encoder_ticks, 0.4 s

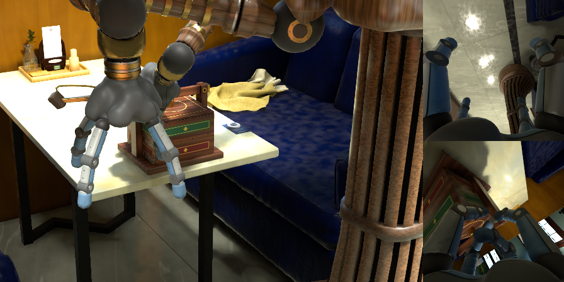R joints -29 102 -122 88 64 -87 130, 582 332 199, 74 -10 -67, 66 -9 75, 0, tips 0 -30 179, 15 0 175, 0 -26 113, -15 0 175. L joints 53 102 84 106 -103 -93 40, -60 798 359, 0 0 -100, 94 34 0, 195, tips 0 110 179, 110 0 179, 0 -110 179, -110 0 179. Torso joints 240. Base. Camera -1006 1392 895, 71 -59 -39, -63 -77 2
1719,3213,657,3050,2773,1060,3525,0,0,-30,179,15,0,175,0,-26,113,-15,0,175,2650,3208,2999,3255,876,995,2501,195,0,110,179,110,0,179,0,-110,179,-110,0,179,240,0,0,2048

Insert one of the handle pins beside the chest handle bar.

1728,3211,658,3044,2765,1068,3518,0,0,-29,179,3,0,168,0,-26,114,-3,-1,168,2650,3208,2999,3255,876,995,2501,195,0,110,179,110,0,179,0,-110,179,-110,0,179,240,0,0,2048
